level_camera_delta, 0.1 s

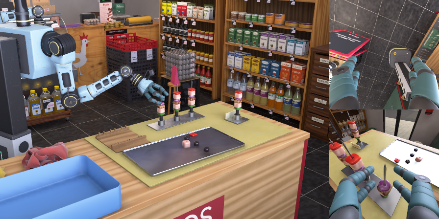R -12 593 1796, 81 53 -25, -30 0 -96, 40, tips 19 -28 131, 19 28 131, -19 28 130, -19 -28 131. L -756 448 2341, 0 100 0, 84 0 -55, 112, tips 19 66 131, 19 -66 131, -19 -66 131, -19 66 131. Base. Camera 751, 0 34 94, 100 0 0

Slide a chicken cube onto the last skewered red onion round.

R501452499500500500501t500500500i500500500m500500501r500500500 L500500500
